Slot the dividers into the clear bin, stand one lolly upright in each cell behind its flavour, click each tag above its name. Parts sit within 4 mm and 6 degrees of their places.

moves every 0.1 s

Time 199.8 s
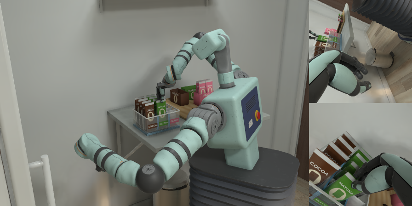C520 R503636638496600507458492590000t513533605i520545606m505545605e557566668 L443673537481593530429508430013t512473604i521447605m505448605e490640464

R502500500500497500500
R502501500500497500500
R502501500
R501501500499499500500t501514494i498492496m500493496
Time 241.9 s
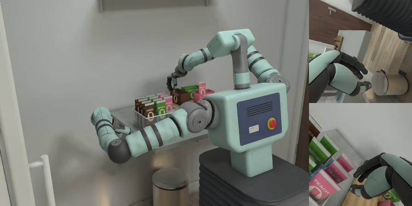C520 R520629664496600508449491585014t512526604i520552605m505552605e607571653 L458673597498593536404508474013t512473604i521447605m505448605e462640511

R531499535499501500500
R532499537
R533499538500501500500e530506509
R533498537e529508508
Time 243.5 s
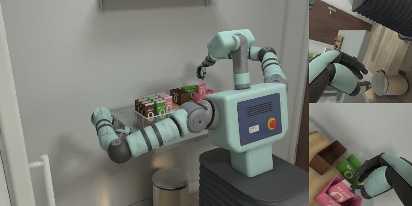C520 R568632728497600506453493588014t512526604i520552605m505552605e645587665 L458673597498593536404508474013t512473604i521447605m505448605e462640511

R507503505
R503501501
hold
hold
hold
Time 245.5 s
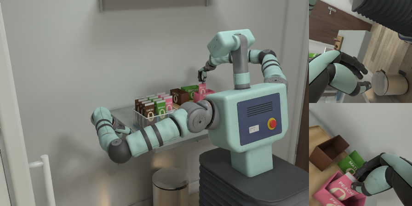C520 R569639730497600506450493586003t513531604i520547605m505546606e645590666 L458673597498593536404508474013t512473604i521447605m505448605e462640511

Rt500499500i500495500m500500499
R501499499t501506498i500499499m500498498
R501498499t501512496i499497498m500495497
R501493499t502517494i498496497m499493497
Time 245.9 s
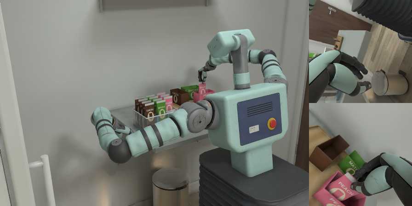C520 R569639729497600506450493586000t513532604i520545605m506545605e645590666 L458673597498593536404508474013t512473604i521447605m505448605e462640511

R501486499t502515494i498494497m499493497
R502474499i498493497m499492496
R501462498t501513495
R499453496
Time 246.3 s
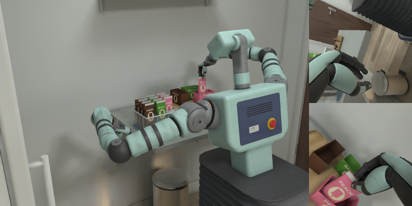C520 R569631730496600506450493586000t513533604i519545605m505544605e645587665 L458673597498593536404508474013t512473604i521447605m505448605e462640511

R497449493
R494449488e489479493
R490452483
R485457475
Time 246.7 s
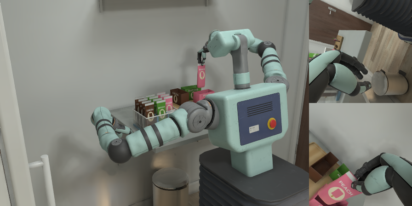C520 R566607725496600506450493586000t513533604i519545605m505544605e641578662 L458673597498593536404508474013t512473604i521447605m505448605e462640511

R481464468
R477476462500501500500
R474486459
R472493457
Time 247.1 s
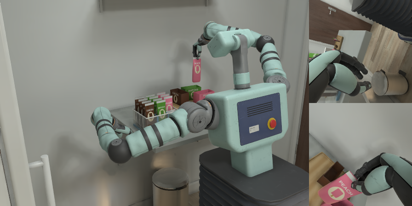C520 R558596711496600506451493587000t513533604i519545605m505544605e638570658 L458673597498593536404508474013t512473604i521447605m505448605e462640511

R472497456e485485491
R473499456
R473499456
R472498456
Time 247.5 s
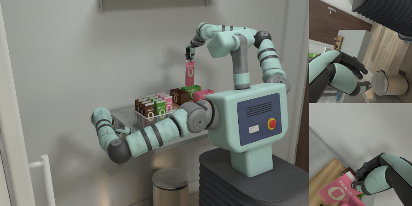C520 R546596691497600506451493587000t513533604i519545605m505544605e631564653 L458673597498593536404508474013t512473604i521447605m505448605e462640511

R472498456
R473498456500501500500
R473498456
R473499457
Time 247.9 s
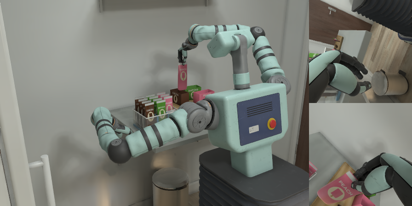C520 R532596669497600507452493587000t513533604i519545605m505544605e620558646 L458673597498593536404508474013t512473604i521447605m505448605e462640511

R473499458499500501500
R477503462
R480508467t500513495m499494497
R485517474
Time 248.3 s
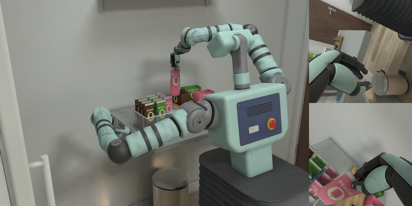C520 R522597653497600506452493588000t513533604i519545605m505544605e609554639 L458673597498593536404508474013t512473604i521447605m505448605e462640511

R490525481
R494527489
R498524494
R501513497
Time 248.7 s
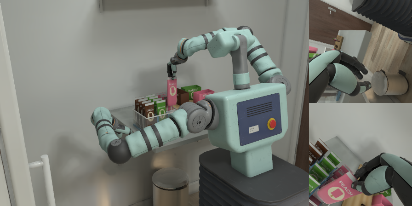C520 R517608646496600506452493588000t512533604i519545605m504544605e604556638 L458673597498593536404508474013t512473604i521447605m505448605e462640511

R502502499
hold
hold
hold
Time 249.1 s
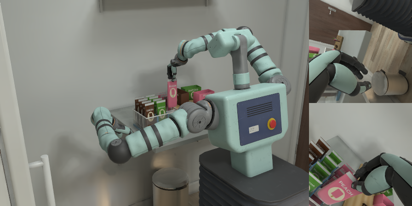C520 R517611645496600506452493587000t512533604i519545605m504544605e604557638 L458673597498593536404508474013t512473604i521447605m505448605e462640511

hold
hold
R502498500
hold
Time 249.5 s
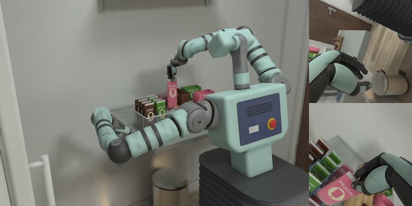C520 R517611646496600506452493587000t512533604i519545605m504544605e604557639 L458673597498593536404508474013t512473604i521447605m505448605e462640511

hold
R501500500501499500500
R501503500501497500500
R501507500500497500500
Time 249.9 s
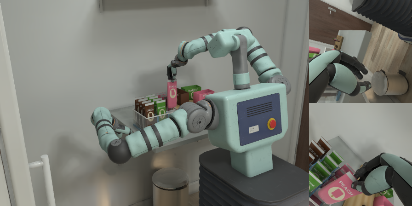C520 R517612646496600507450492586000t512533604i519545605m504544605e604557639 L458673597498593536404508474013t512473604i521447605m505448605e462640511

R501513500501497500500
R501524500501497499500
R501532500500497499500t499513495
R502537500500498500500e491512507
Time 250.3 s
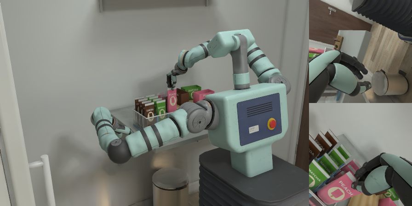C520 R517624646497600507446492584000t512533604i519545605m504544605e602561642 L458673597498593536404508474013t512473604i521447605m505448605e462640511

R502536500e490512506
R502526499
R501516499
R502507499
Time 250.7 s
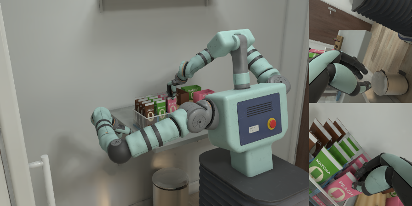C520 R517635646497600507446492584000t512533604i519545605m504544605e598565644 L458673597498593536404508474013t512473604i521447605m505448605e462640511

hold
hold
hold
R501499500
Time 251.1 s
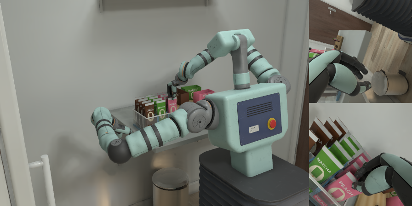C520 R517636646497600507446492584000t512533604i519545605m504544605e598565644 L458673597498593536404508474013t512473604i521447605m505448605e462640511

R501500500500501500500
R501500500501502500500
R501501500
R501501500500501500500
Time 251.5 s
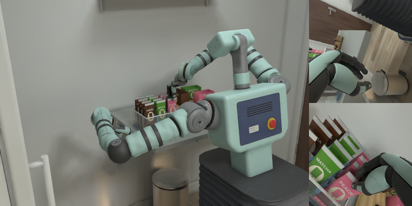C520 R517637646497600508447491585000t512533604i519545605m504544605e597565644 L458673597498593536404508474013t512473604i521447605m505448605e462640511

R501501500
hold
Rt500510496i500495498m500495497
Rt500503499i500498499m500498499
Rt500499500i500501500m500501500
R502500499t500499500
Rt500498500i500502500m500502500
